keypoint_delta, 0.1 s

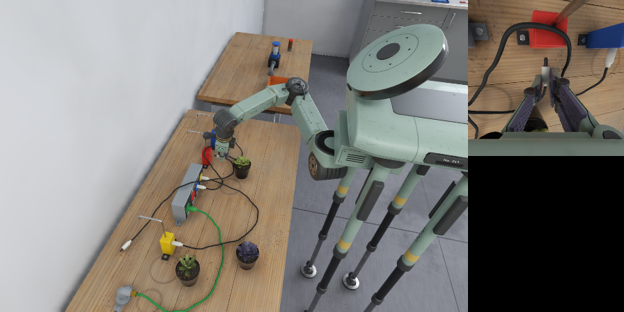R -26 917 991, -4 96 27, 23 -25 94, 12. Base. Camera 975, 2 68 73, 100 -2 0

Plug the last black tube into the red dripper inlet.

R483500492528494526522497504 B500500500
